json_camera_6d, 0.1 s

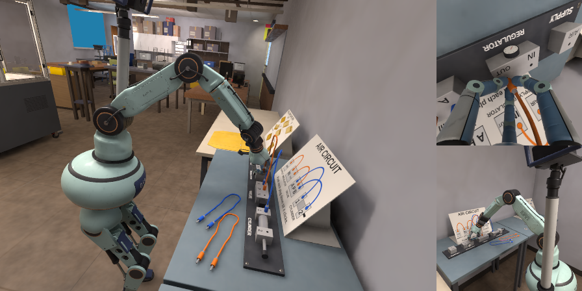R 220 120 1020, 32 70 64, 77 -59 26, 10, tips 0 -11 145, 11 7 146, -13 8 146. Base. Camera 572, 10 -91 -41
{"arm": {"position": [0.220, 0.120, 1.020], "rotation": [-0.555, -0.408, 0.725, 0.767, -0.588, 0.256], "gripper": 0.010, "thumb": [0.000, -0.011, 0.145], "index": [0.011, 0.007, 0.146], "middle": [-0.013, 0.008, 0.146]}, "base": [0.000, 0.000, 0.000]}

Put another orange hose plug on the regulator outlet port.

{"arm": {"position": [0.221, 0.116, 1.019], "rotation": [-0.554, -0.408, 0.726, 0.768, -0.587, 0.257], "gripper": 0.012, "thumb": [0.000, -0.013, 0.145], "index": [0.013, 0.008, 0.146], "middle": [-0.014, 0.009, 0.146]}, "base": [0.000, 0.000, 0.000]}
